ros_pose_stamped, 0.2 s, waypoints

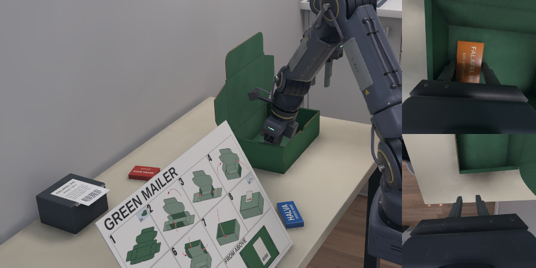R 483 -233 135, -3 13 -99, 99 12 -1, 31. L 500 18 20, 31 3 -95, 11 -99 0, 64. Base. Camera -305 1340 832, 55 -71 -44, -81 -59 -6
right_pose: {position: {x: 0.4832, y: -0.2327, z: 0.1354}, orientation: {x: -0.662, y: -0.747, z: -0.039, w: 0.053}}
right_gripper: {position: 0.0315}
left_pose: {position: {x: 0.5003, y: 0.0182, z: 0.0196}, orientation: {x: -0.986, y: -0.055, z: -0.156, w: 0.008}}
left_gripper: {position: 0.0639}
base: {forward: 0.0000, left: 0.0000, turn_left: 0.000}

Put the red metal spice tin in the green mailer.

right_pose: {position: {x: 0.4833, y: -0.2326, z: 0.1354}, orientation: {x: -0.662, y: -0.747, z: -0.038, w: 0.052}}
left_pose: {position: {x: 0.4990, y: 0.0177, z: 0.0199}, orientation: {x: -0.986, y: -0.055, z: -0.156, w: 0.008}}
base: {forward: 0.0001, left: 0.0000, turn_left: 0.000}
